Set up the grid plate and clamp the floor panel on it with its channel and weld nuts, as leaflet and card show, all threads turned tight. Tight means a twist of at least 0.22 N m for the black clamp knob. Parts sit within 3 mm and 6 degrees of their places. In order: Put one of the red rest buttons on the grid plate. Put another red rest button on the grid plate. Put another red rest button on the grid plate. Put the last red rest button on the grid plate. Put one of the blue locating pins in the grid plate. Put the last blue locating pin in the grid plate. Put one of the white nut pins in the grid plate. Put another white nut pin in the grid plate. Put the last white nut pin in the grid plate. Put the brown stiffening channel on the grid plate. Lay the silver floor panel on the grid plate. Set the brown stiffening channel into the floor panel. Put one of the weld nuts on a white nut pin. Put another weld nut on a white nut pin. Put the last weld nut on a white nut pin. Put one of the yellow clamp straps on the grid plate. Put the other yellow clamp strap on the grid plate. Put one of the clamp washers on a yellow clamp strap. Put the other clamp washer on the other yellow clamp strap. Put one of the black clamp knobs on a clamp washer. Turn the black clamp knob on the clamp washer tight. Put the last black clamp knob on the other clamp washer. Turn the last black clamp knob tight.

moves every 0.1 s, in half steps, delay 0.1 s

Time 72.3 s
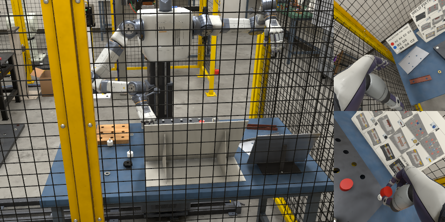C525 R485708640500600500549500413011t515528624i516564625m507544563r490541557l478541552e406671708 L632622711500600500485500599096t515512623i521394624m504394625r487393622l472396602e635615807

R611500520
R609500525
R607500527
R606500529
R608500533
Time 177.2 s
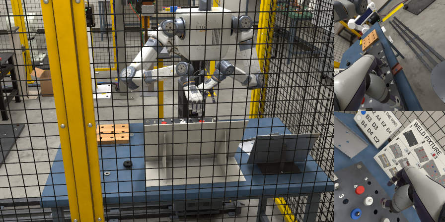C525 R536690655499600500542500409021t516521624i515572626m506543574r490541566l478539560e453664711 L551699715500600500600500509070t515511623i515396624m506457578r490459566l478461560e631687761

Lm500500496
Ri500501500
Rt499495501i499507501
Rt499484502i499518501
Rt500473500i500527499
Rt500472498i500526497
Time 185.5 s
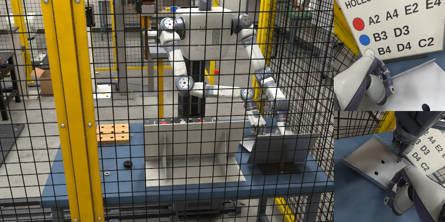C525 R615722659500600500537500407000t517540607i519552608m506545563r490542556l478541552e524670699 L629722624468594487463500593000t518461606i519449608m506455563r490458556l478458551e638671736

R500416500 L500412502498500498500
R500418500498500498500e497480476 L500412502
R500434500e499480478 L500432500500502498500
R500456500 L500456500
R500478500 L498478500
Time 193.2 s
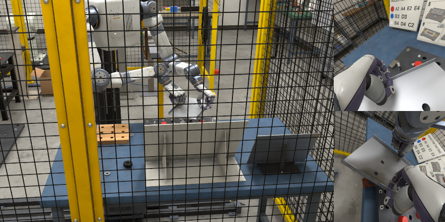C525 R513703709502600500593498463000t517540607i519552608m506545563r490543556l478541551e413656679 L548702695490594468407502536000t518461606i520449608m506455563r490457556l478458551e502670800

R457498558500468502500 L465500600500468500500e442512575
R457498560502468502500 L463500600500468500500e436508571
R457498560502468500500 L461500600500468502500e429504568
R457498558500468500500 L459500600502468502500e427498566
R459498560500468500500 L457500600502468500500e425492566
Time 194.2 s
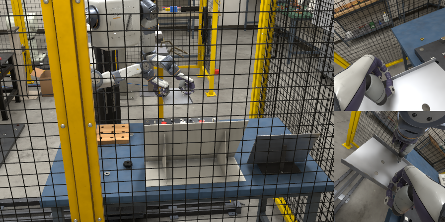C525 R492702739502600501598498519000t517540607i519552608m506545563r490543556l478541551e407655676 L529702746508594467402501481000t518461606i520449608m506455563r490457556l478458551e466666835

R482508533500482500500 L475510553502484500500e482476545
R489524521500490500500 L484524533500490502500e489484529
R495536510500494502500 L491538518500494502500e493492514
R498544504 L494546508e492498504
R498546500 L496546502e496500498
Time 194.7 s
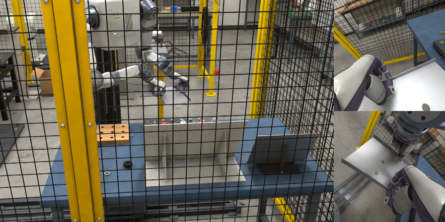C525 R488708745501600501595499531000t518540607i519552608m506545563r490543556l478541551e407657677 L525708757511594469405501470000t518461606i520449608m506455563r490457556l478458551e462662842

R500546500 L498546500500500500500e498502496
R500548500 L498546500e500502494
R500546500 L500546500e500504494
R500546500 L498546500e500504492
R500540500 L498540500e502504492
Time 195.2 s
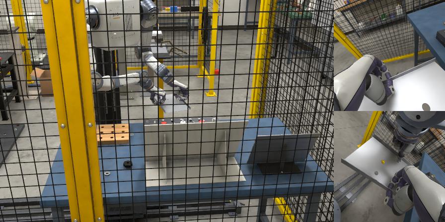C525 R488720745501600501595499531000t518540607i519552608m506545563r490543556l478541551e405659680 L524719757511594469405502470000t518461606i520449608m506455563r490457556l478458551e462663841

R500530500 L500530500e502502494
R500516500 L500516500e500502496
Le500500498
hold
hold
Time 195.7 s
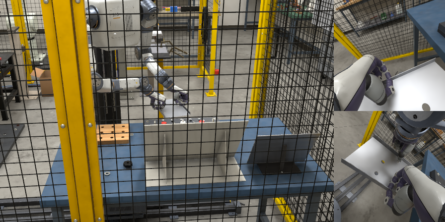C525 R488726745501600501595498531000t518540607i519552608m506545563r490543556l478541551e405660682 L524726757512594469405502470000t518461606i520449608m506455563r490457556l478458551e462663839

R500502498500500502500 L498504498502500502500
R502506492502500504500 L500508492502500504500
R503504484 L503508484
R507500478 L505502478500500502500
R509498476 L507498476e517512481
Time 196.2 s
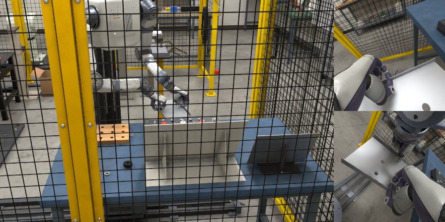C525 R489728743500600502595500531000t518540607i519552608m506545563r490543556l478541551e405659681 L525728755510595470405500469000t518461606i520449608m506455563r490457556l478458551e463665837

R509498474 L507498476e527512485
R509498478 L507498476e531510486
R507500482502500500500 L505498480502500500500e527508487
R505502486506500502500 L503500486506500502500e519508483
R503504484508500502500 L503500486508500502500
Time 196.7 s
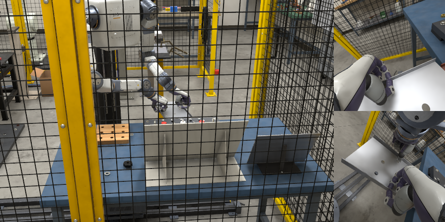C525 R491728738499600503595499531000t518540607i519552608m506545563r490543556l478541551e406657678 L527728749510595471405500469000t518461606i520449608m506455563r490457556l478458551e469667833

R503504488508500502500 L501500488508500502500
R503502488506500500500 L501498486506500500500
R503500486 L503500488
R505498484 L503498484
R505498486 L503498484e513504487
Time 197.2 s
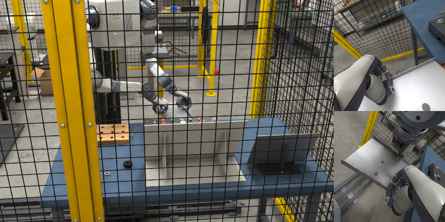C525 R492729734499600508595498531000t518540607i519552608m506545563r490543556l478541551e406655675 L528728746509597476405501469000t518461606i520449608m506455563r490457556l478458551e470670827

R505500486 L503498486e522502491
L501498488e516502495
Le506502496
hold
hold
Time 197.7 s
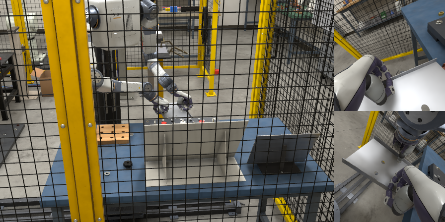C525 R492729734499600509595498531000t518540607i519552608m506545563r490543556l478541551e407655674 L529728745509597476405502469000t518461606i520449608m506455563r490457556l478458551e473670827

R498500492 L494498496
R494500498 L492498504
R492500506 L491498510
R493498512 L491496514
R495494516 L495492514
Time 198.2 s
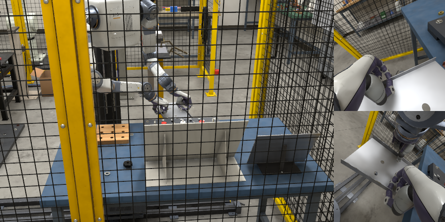C525 R491729734499600508595498531000t518540607i519552608m506545563r490543556l478541551e406655675 L528728746509597476405501469000t518461606i520449608m506455563r490457556l478458551e473669828

R499490510 L497490510
R500492504 L498492504
hold
hold
hold
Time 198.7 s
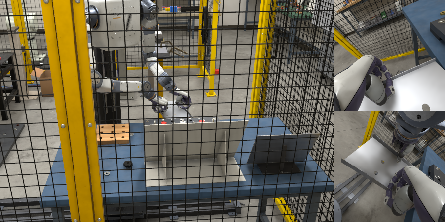C525 R491728736499600508595498531000t518540607i519552608m506545563r490543556l478541551e406656676 L527727748509597476405501469000t518461606i520449608m506455563r490457556l478458551e472669830

R502500500502500502500 L500500500502500502500
R502502496504498502500 L502502498504500502500
R504502492504498502500 L502502492
R503502488 L501502490
R503500490 L501500488502500500500
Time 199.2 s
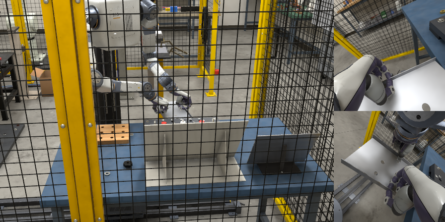C525 R492728735498599511595498531000t518540607i519552608m506545563r490543556l478541551e407654674 L528728747509597478405501469000t518461606i520449608m506455563r490457556l478458551e472669828

R503500488 L503498488
R503498488 L503498488
R503500488 L501498488
R503500488
hold
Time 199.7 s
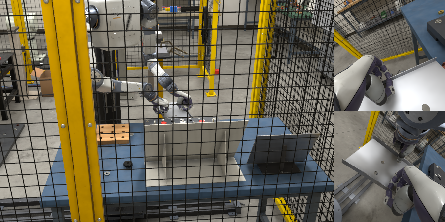C525 R492728733498599511595498532000t518540607i519552608m506545563r490543556l478541551e407653673 L529728744509597478405502469000t518461606i520449608m506455563r490457556l478458551e473670825

hold
R498498498 L496498502
R496498504 L494498508
R495500512 L493498516
R495498520 L493498520
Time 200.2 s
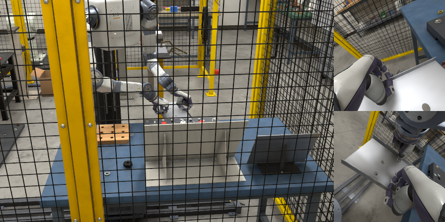C525 R492729733498599510595499531000t518540607i519552608m506545563r490543556l478541551e407654674 L528728745509597478405502469000t518461606i520449608m506455563r490457556l478458551e472670827

R495492520502500500500 L495494518
R497488514 L497488510e504496510
L498490504
hold
hold
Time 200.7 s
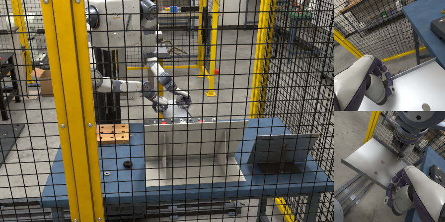C525 R491727736498599511595498531000t518540607i519552608m506545563r490543556l478541551e406655675 L527726748509597478405502469000t518461606i520449608m506455563r490457556l478458551e472669830

hold
hold
hold
R500498500
R500498500
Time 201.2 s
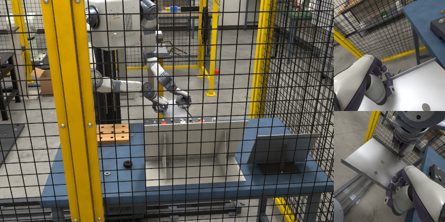C525 R491727736498599511595498531000t518540607i519552608m506545563r490543556l478541551e406655675 L527726748509597478405502469000t518461606i520449608m506455563r490457556l478458551e472669830

hold
hold
R500502500502500500500 L500502498502500502500
R502504496504500500500e506492494 L500504496504500502500
R502506492504500500500 L500502492504500500500
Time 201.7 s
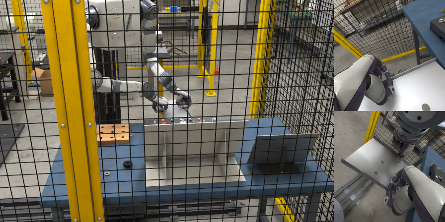C525 R491727736498599512595498531000t518540607i519552608m506545563r490543556l478541551e406655675 L527727748508597479405501469000t518461606i520449608m506455563r490457556l478458551e473669829

R503502490 L501500490504500500500
R503500490502500502500 L503500488
R505498488 L503498486
R505498486 L503498488
R503500488 L501498488
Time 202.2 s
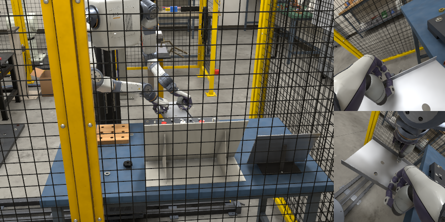C525 R492728734498599514595498531000t518540607i519552608m506545563r490543556l478541551e408653673 L528727745508598481405502469000t518461606i520449608m506455563r490457556l478458551e473670825

R503500488 Lt504481487i505519482
hold
hold
R500498498 L496498502
R498498504 L494498508
R497498512 L493498514
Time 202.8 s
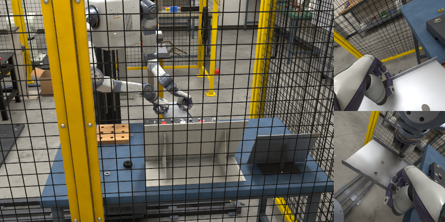C525 R492728733498599514595498531000t518540607i519552608m506545563r490543556l478541551e408652672 L528727745508598481405502469000t518461606i519449608m506455563r490457556l478458551e474671824

R495496518 L493498518
R497492518 L495494516
R499490514 L497490512
R500492506 L498490504
hold
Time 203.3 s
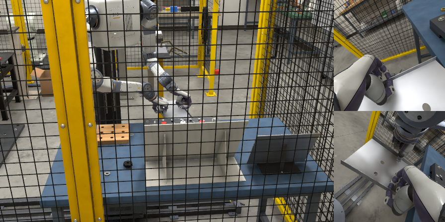C525 R491727736498599514595498531000t518540607i519552608m506545563r490543556l478541551e407654674 L527726748508598481405502469000t518461606i519449608m506455563r490457556l478458551e472669828

hold
hold
R500502498498500498500 L500504496498498500500
R502508494 L500508494496498498500
R503508490 L501506490
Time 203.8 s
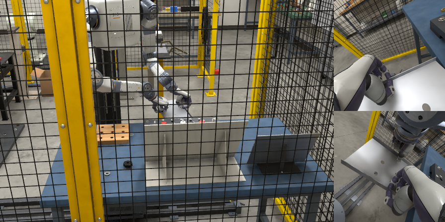C525 R491727736498599514595497531000t518540607i519552608m506545563r490543556l478541551e407654674 L527727748508598481405502469000t518461606i519449608m506455563r490457556l478458551e472669828

R503502488 L501502488
R505498488498500500500 L503498486
R503500490 L501498490
R504500494 L502500494
R502500492498500500500 L500500494498500500500
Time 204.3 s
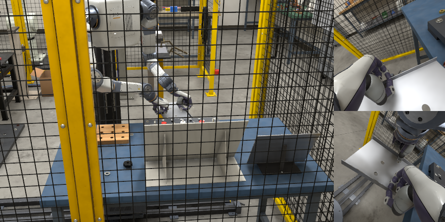C525 R492729733498599512595498531000t518540607i519552608m506545563r490543556l478541551e407653673 L528728745509597480405502468000t518461606i519449608m506455563r490457556l478458551e472670825

L500500494
R502500494498500500500 L500500496498500500500
hold
L498498498
hold
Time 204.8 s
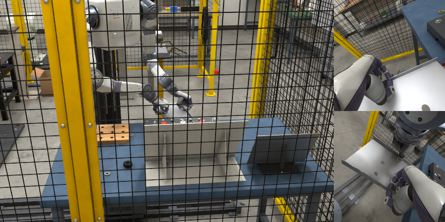C525 R492729733499599511595498531000t518540607i519552608m506545563r490543556l478541551e407653673 L528728744509597478405502468000t518461606i519449608m506455563r490457556l478458551e472670825

hold
R502500496498500500500 L498500498498502500500
R500500496496500498500
R500500498 L498500500498500500500
R500500498498500500500 L498502500496500500500e504500506
R502502496498500500500 L498502498e506500504
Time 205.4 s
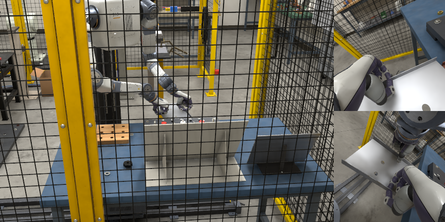C525 R492729732499600509595498531000t518540607i519552608m506545563r490543556l478541551e407654674 L528729744509597476405501469000t518461606i519449608m506455563r490457556l478458551e473670826

R502500494 L500500496
hold
R502498496
Ri504481484r500501500
hold
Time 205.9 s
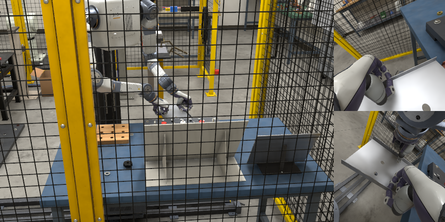C525 R492730732499600509595498531000t518540607i519552608m506545563r490543556l478541551e407654674 L528729744509597476405501469000t518461606i519449608m506455563r490457556l478458551e473670826

R502498496 L500498496
R504498492498500502500 L502498492
R505498486 L503500486
R507498480 L505502480498500502500
R509498474500500502500 L505502476
R509496474 L505502476500500502500e515506479
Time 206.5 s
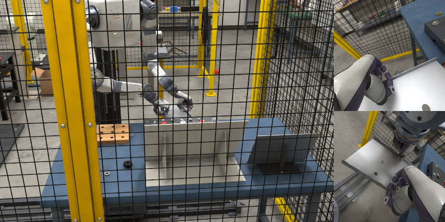C525 R493730730499600508595499531000t518540607i519552608m506545563r490543556l478541551e408653673 L529729742509596475405501469000t518461606i519449608m506455563r490457556l478458551e474671824

R507496478500500502500 L505500480e523504483
R507496484 L505500484e527502487
R507496488 L505500488e523500489
R505496488 L503500488e517502489
R503496488 L501500488
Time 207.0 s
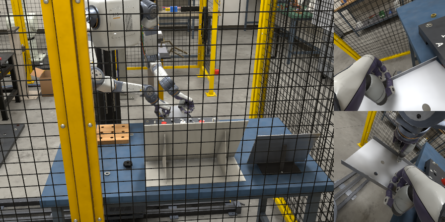C525 R495730725497600508595500531000t518540607i519552608m506545563r490543556l478541551e409650670 L531729737508597475405500469000t518461606i519449608m506455563r490457556l478458551e479672820

R501496490
R502496496 L500500496
hold
hold
R504496494 L504498492
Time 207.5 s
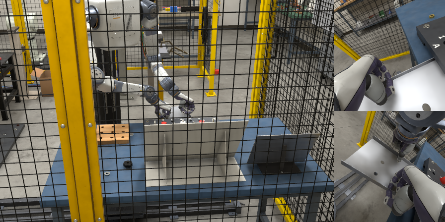C525 R495730723497600508595500531000t518540607i519552608m506545563r490543556l478541551e410650670 L531729735508597475405500469000t518461606i519449608m506455563r490457556l478458551e480672819

R507496484 L507496482
R511496471498500500500 L511496471498500500500
R514496463e511480485 L510496465
R512496465e511480485 L510496465e517502473
R511496471498500498500e509484490 L509496472498500500500e523500481
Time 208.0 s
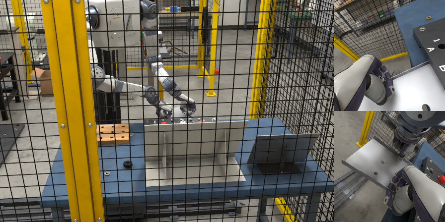C525 R497730718497600507595500532000t518539607i519551608m506545563r490543556l478541551e411647668 L533729730508596475405500469000t518461606i519449608m506455563r490457556l478458551e482673813

Re506492494 Le516500491
R502496496 L500496496
R500496500 L498496500
hold
R500498500t501516489i503485488 L498498500t502485491i504515488
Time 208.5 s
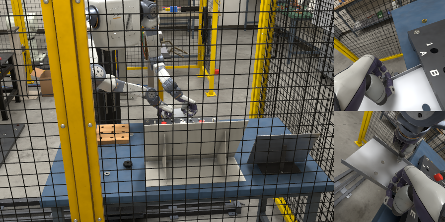C525 R498730715498600506595500532000t518539607i519551608m506545563r490543556l478541551e412646667 L534729727508596474405499469000t518461606i519449608m506455563r490457556l478458551e484673812

Rt500506497i501494497 Lt500495497i501506496
Rt500499500i500501500 Lt500501500i500499500
Rt500497500i500503500 Lt500503500i499497500
Rt500495500i499506500 Lt500506501i499495500
Rt500491499i499511500m500499505r500498503l500500503 Lt500509501i499489499m500501505r500502504l501502502
Rt500493499i499508500m500500506r500499503l500499503 Lt500504500i499492500m500501504r500501503l500501503
Rt500498499m500500506r500498507l501498506 Lm500502508r500502507l501502506
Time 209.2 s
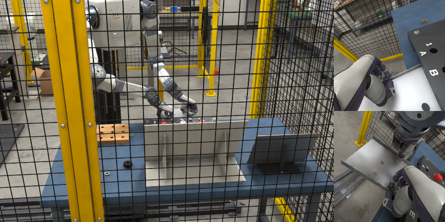C525 R498729715498600506595500532005t518532607i519560608m506544566r490542557l478541552e412646667 L534729727508596474405499469005t518468607i518441607m506456565r490458558l478459552e484673812

Rm500500506r500499503l501499504 Lm500500506r500500504l500501503
R498496504498502500500m500499505r500500502l500500503 L498496504m500500506r500500504l500500502
R497494510496502500500r500500502l500500502 L497494512m500500502r500500502l500500502
R491494524490500497500m500500502 L492496530m500500502r500500502
R488498537482500495500 L484500547r500500502
